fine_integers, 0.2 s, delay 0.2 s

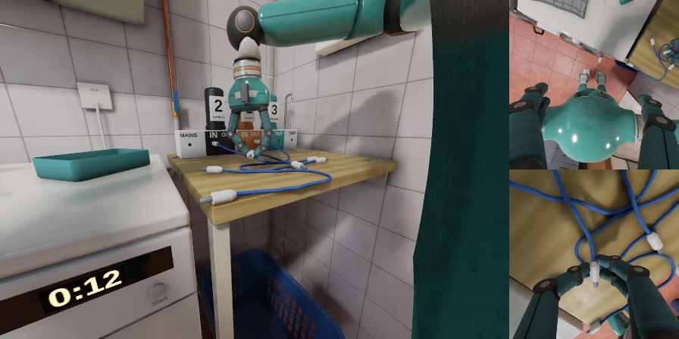R 392 -384 897, -2 -5 -100, -89 -46 4, 7, tips 0 -13 144, 12 10 146, -12 13 146. L 304 -5 1259, 0 0 -100, 0 -100 0, 126, tips 0 75 145, 12 -74 147, -12 -74 147. Base. Camera 150 -75 947, 58 -78 -24, -80 -60 0
39196,-38435,89689,26393,-16008,147,720,0,-1285,14438,1151,952,14625,-1151,1338,14619,30420,-538,125868,31410,5,-2,12610,0,7514,14544,1151,-7407,14654,-1151,-7407,14654,0,0,0

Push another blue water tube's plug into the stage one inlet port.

42896,-43224,96072,23250,-21050,-333,0,0,1687,12663,1152,-1449,13290,-1152,-1220,13346,30422,-537,125868,31411,5,0,12610,0,7514,14544,1151,-7407,14654,-1151,-7407,14654,2,-1,0
